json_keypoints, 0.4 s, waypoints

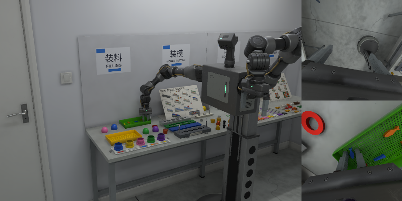R 343 -679 819, 0 0 -100, 95 -32 0, 23. L 357 522 1286, 0 0 -100, 0 -100 0, 110. Base. Camera 1243 1356 1660, -41 -87 -28, -91 42 0
{"right": {"points": [342.8, -679.4, 938.9, 322.2, -672.3, 818.9, 362.9, -685.9, 818.8]}, "left": {"points": [357.4, 522.4, 1406.4, 357.4, 457.3, 1286.5, 357.4, 587.3, 1286.4]}, "base": [0.0, 0.0, 0.000]}

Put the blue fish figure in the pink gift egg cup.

{"right": {"points": [343.0, -679.5, 938.4, 328.6, -674.5, 818.4, 357.0, -684.0, 818.3]}, "left": {"points": [357.4, 522.6, 1406.5, 357.3, 457.5, 1286.5, 357.3, 587.5, 1286.4]}, "base": [0.2, 0.0, 0.000]}
